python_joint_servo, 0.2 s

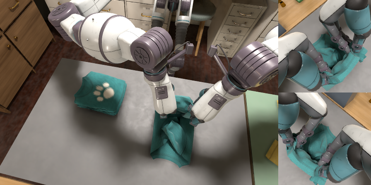R joints 117 28 -67 95 -104 90 -129, 768 28 132, -35 8 -93, 90 29 -32, 0, tips 21 46 154, 31 64 155, 6 66 154. L joints 138 46 -96 99 97 -69 36, 766 128 133, -35 -8 -93, -88 36 30, 1, tips 19 -47 153, 30 -64 155, 6 -74 152. Torso joints 279. Base. Camera 1061 -14 694, -49 -10 -87, -19 98 0
right.servo_j([2.047, 0.486, -1.171, 1.660, -1.821, 1.569, -2.257])
right.gripper.move(0.000)
right.move_thumb(0.021, 0.046, 0.154)
right.move_index(0.031, 0.064, 0.155)
right.move_middle(0.006, 0.066, 0.154)
left.servo_j([2.405, 0.810, -1.670, 1.721, 1.691, -1.213, 0.627])
left.gripper.move(0.001)
left.move_thumb(0.019, -0.047, 0.153)
left.move_index(0.030, -0.064, 0.155)
left.move_middle(0.006, -0.074, 0.152)
torso.move(0.279)
base.move(0.000, 0.000, 0.000)

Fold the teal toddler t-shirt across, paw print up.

right.servo_j([2.047, 0.467, -1.172, 1.590, -1.802, 1.570, -2.298])
right.move_thumb(0.026, 0.082, 0.138)
right.move_index(0.028, 0.041, 0.144)
right.move_middle(0.007, 0.057, 0.149)
left.servo_j([2.393, 0.772, -1.671, 1.643, 1.727, -1.233, 0.583])
left.gripper.move(0.000)
left.move_thumb(0.025, -0.081, 0.138)
left.move_index(0.028, -0.038, 0.144)
left.move_middle(0.006, -0.069, 0.150)
